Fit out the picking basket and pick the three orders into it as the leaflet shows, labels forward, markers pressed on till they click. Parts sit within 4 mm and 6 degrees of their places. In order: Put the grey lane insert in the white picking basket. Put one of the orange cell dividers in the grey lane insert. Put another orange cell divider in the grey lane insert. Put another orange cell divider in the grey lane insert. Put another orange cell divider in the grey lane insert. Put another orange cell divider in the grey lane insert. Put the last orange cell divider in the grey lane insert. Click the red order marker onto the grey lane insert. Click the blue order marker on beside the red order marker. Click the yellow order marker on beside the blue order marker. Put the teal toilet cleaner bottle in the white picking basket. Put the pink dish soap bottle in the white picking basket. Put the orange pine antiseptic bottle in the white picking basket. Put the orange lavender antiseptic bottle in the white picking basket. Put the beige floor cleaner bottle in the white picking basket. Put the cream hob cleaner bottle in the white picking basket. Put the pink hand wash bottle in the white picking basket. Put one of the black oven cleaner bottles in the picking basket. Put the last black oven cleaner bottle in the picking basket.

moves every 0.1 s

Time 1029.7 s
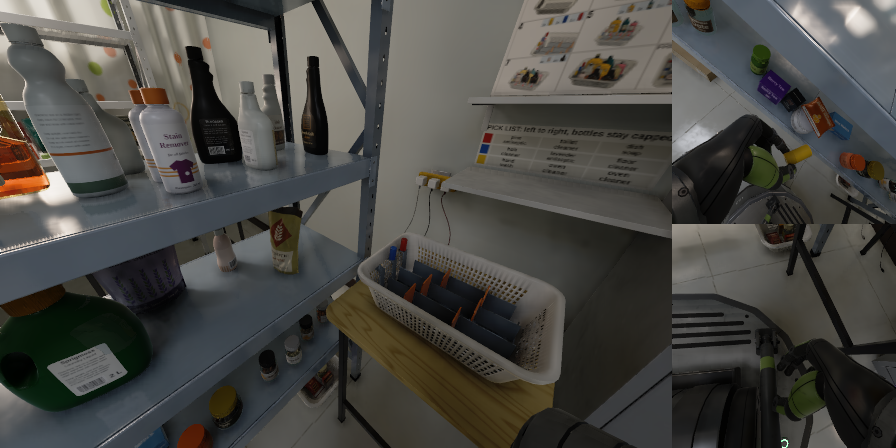C529 R539741256472582450503553585036t515521624i524572625m506572625r490541566l479539559e589626241 L384644214542553574580440497006t515469625i516439625m507455563r490457556l478458551e454624158 E471529

L510502510503504497500
L503500503
L501500501500501499500t503486496
hold
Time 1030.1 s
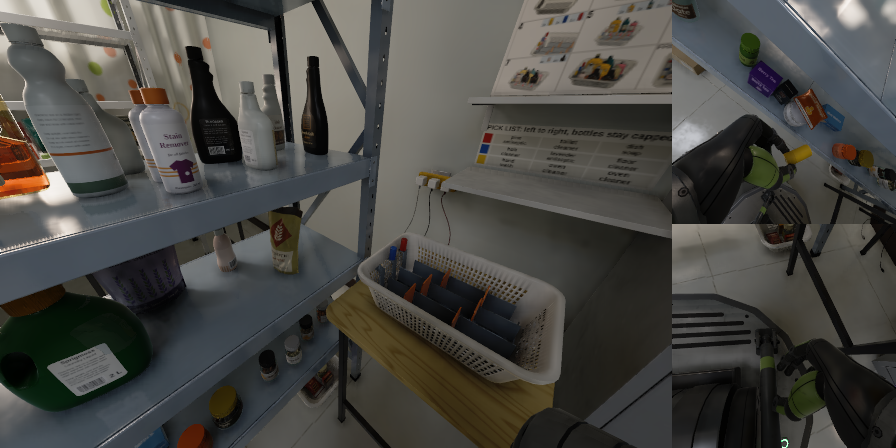C529 R539741256472582450503553585036t515521624i524572625m506572625r490541566l479539559e589626241 L387644217547549574578438492006t515469625i516439625m507455563r490457556l478458551e454625158 E471529

hold
L499499501
hold
B498500501
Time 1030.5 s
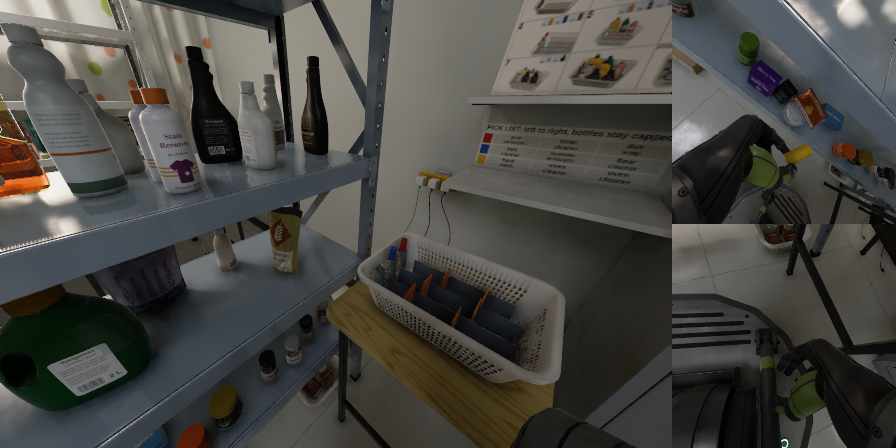C529 R539741256472582450503553585036t515521624i524572625m506572625r490541566l479539559e589626241 L387644217547549573578437492007t516469625i516439625m507455563r490457556l478458551e454625158 E471529

B491500505
B481501510
B470502516
B461503521
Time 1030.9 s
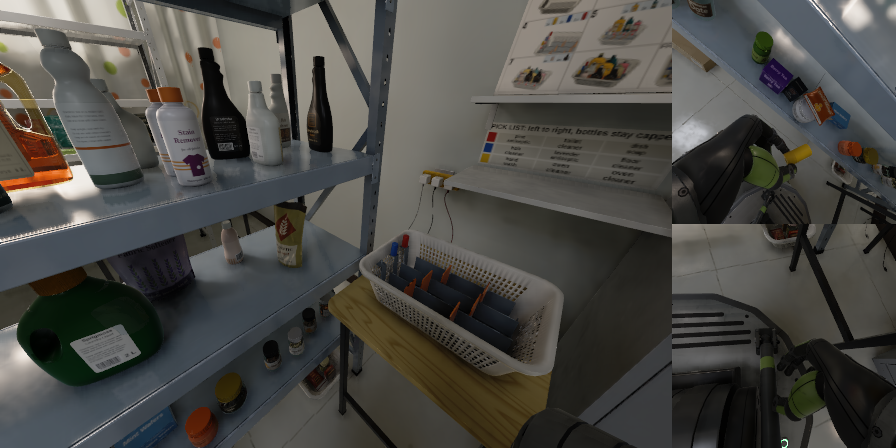C529 R539741255472582450503553585036t515521624i524572625m506572625r490541566l479539559e589626241 L387644216547549573578437492007t516469625i516439625m507455563r490457556l478458551e453624160 E471529

B454503525
B449503528
B445503530
B443504531
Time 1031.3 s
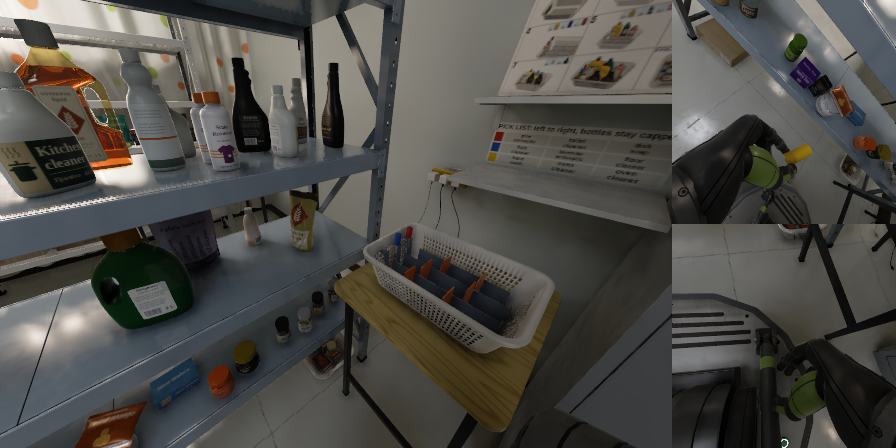C529 R539741256472582450503553585036t515521624i524572625m506572625r490541566l479539559e589626242 L387644216547549573578437492007t516469625i516439625m507455563r490457556l478458551e452624162 E471529

B443504531
B445503530
B448503529
B453503526
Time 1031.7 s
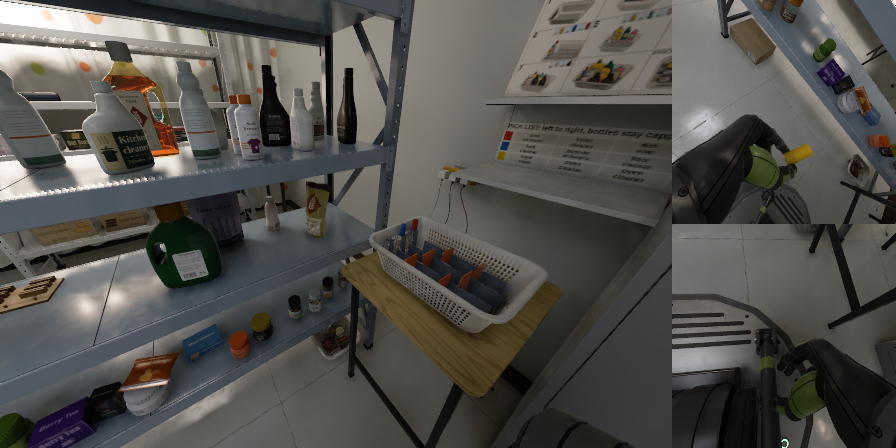C529 R538741257472582450503553585036t515521624i524572625m506572625r490541566l479539559e588626243 L386644217547549574578438492007t516469625i516439625m507455563r490457556l478458551e452625162 E471529

B460502522
B469502517
B478502512
B488501507
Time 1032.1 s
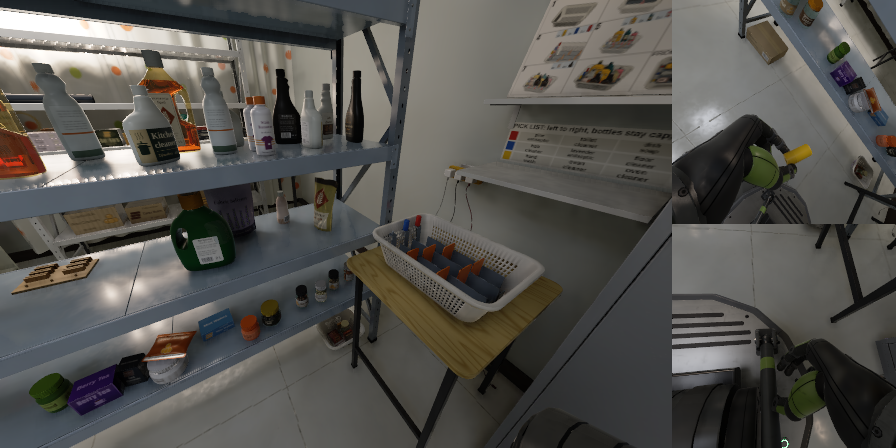C528 R538741257472582450503553585036t515521624i524572625m506572625r490541566l479539559e589626242 L386644217547549574578438492007t516469625i516439625m507455563r490457556l478458551e453625160 E471529

hold
hold
hold
hold
